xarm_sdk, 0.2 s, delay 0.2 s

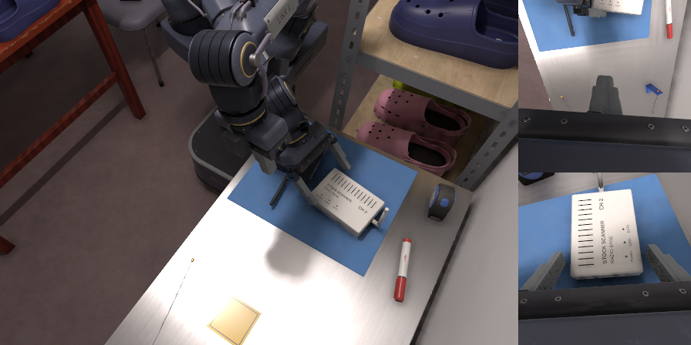R 386 497 867, 12 71 -69, 99 -17 0, 110. L 533 434 1083, -3 25 -97, 17 95 25, 0. Camera 830 634 1654, -42 -31 -86, -54 84 -4
right.set_servo_cartesian([386.2, 497.3, 867.1, -179.7, -46.2, 80.1])
right.set_gripper_position(849)
left.set_servo_cartesian([533.0, 433.6, 1082.5, 165.7, -4.0, 170.8])
left.set_gripper_position(0)

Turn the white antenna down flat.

right.set_servo_cartesian([385.5, 498.2, 851.3, -179.8, -46.9, 80.0])
left.set_servo_cartesian([533.0, 433.4, 1082.4, 165.7, -4.0, 170.8])
left.set_gripper_position(4)
